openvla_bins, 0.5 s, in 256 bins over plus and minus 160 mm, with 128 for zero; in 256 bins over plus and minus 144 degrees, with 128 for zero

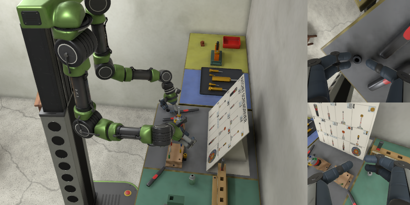R 165 158 1600, 72 31 62, 38 57 -73, 23, tips 0 -21 130, 12 20 130, -12 20 130. L 87 49 2138, -9 70 71, 67 57 -48, 30, tips 0 23 128, 12 -24 131, -12 -24 131. Base. Camera 2223, -2 -78 -62

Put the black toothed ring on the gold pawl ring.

128 128 128 128 128 128 47 128 128 128 128 128 128 128 128 128 128 128 128 128 128 128 33 128 122 128 128 134 128 128 135 128 128 128 128
